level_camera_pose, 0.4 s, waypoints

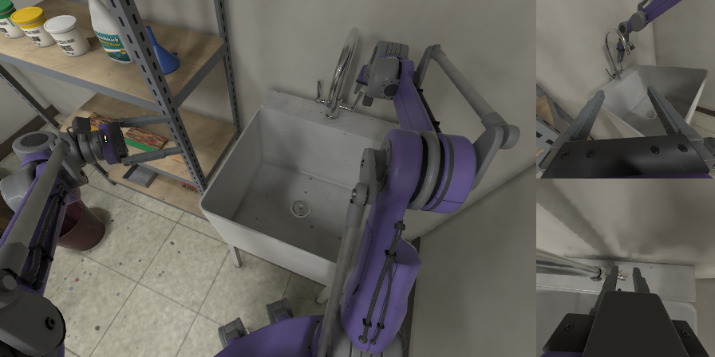R 316 561 693, 11 85 52, 92 12 -38, 26. L -225 438 396, 89 20 41, 37 19 -91, 80. Camera 1000, 0 85 53, 100 0 0
R579640423511585552592512462026 L444610349589520541537519409080

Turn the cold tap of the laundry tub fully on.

R579640423511585552592512462020
